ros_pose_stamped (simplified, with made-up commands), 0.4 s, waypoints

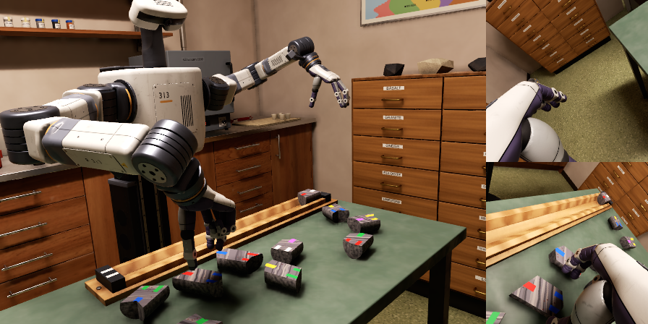R 566 -351 80, 0 0 -100, -27 96 0, 62, tips 15 8 124, 24 85 126, 6 85 125, -10 41 66, -22 39 59. L 400 440 266, 0 0 -100, -100 0 0, 96, tips 15 12 123, 21 -106 124, 4 -106 125, -13 -107 122, -28 -104 102. Base. Camera 1024 -783 366, -62 75 -21, 78 63 -6
right_pose: {position: {x: 0.5659, y: -0.3510, z: 0.0804}, orientation: {x: 0.136, y: -0.991, z: 0.000, w: 0.001}}
right_gripper: {position: 0.0619}
right_thumb: {thumb_x: 0.0152, thumb_y: 0.0084, thumb_z: 0.1242}
right_index: {index_x: 0.0239, index_y: 0.0855, index_z: 0.1256}
right_middle: {middle_x: 0.0060, middle_y: 0.0852, middle_z: 0.1253}
right_ring: {ring_x: -0.0100, ring_y: 0.0405, ring_z: 0.0662}
right_little: {little_x: -0.0215, little_y: 0.0395, little_z: 0.0593}
left_pose: {position: {x: 0.3999, y: 0.4397, z: 0.2664}, orientation: {x: 0.707, y: -0.707, z: 0.000, w: 0.000}}
left_gripper: {position: 0.0960}
left_thumb: {thumb_x: 0.0151, thumb_y: 0.0120, thumb_z: 0.1231}
left_index: {index_x: 0.0211, index_y: -0.1057, index_z: 0.1242}
left_middle: {middle_x: 0.0040, middle_y: -0.1062, middle_z: 0.1253}
left_ring: {ring_x: -0.0125, ring_y: -0.1069, ring_z: 0.1215}
left_little: {little_x: -0.0281, little_y: -0.1044, little_z: 0.1022}
base: {forward: 0.0000, left: 0.0000, turn_left: 0.000}

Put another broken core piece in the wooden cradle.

right_pose: {position: {x: 0.5536, y: -0.3542, z: 0.0306}, orientation: {x: 0.133, y: -0.991, z: -0.002, w: -0.003}}
right_gripper: {position: 0.0626}
right_thumb: {thumb_x: 0.0153, thumb_y: 0.0086, thumb_z: 0.1242}
right_index: {index_x: 0.0239, index_y: 0.0853, index_z: 0.1256}
right_middle: {middle_x: 0.0060, middle_y: 0.0851, middle_z: 0.1253}
right_ring: {ring_x: -0.0100, ring_y: 0.0408, ring_z: 0.0658}
right_little: {little_x: -0.0212, little_y: 0.0394, little_z: 0.0587}
left_pose: {position: {x: 0.3999, y: 0.4398, z: 0.2664}, orientation: {x: 0.707, y: -0.707, z: 0.000, w: 0.000}}
